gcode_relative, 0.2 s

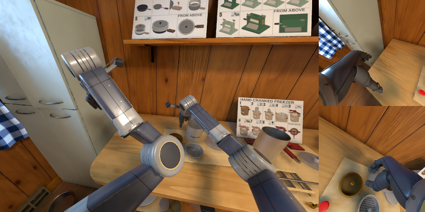R 708 -84 933, 1 5 -100, 98 -20 0, 29, tips 15 25 125, 25 69 126, 6 69 126, -9 40 63, -21 39 57. L 518 255 1138, 24 -23 -95, -59 -80 4, 96, tips 15 12 123, 21 -106 124, 4 -106 125, -13 -107 122, -28 -104 102. Base. Camera 126 8 1363, 88 8 -46, 9 -100 0

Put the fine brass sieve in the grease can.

T1 G91 G1 X-8.6 Y15.2 Z-32.6 A0.0 B0.0 C-4.2 S36.4
T1 M100 (ring) 0.1 -0.1 1.5
T1 M100 (little) -0.2 -0.5 1.1
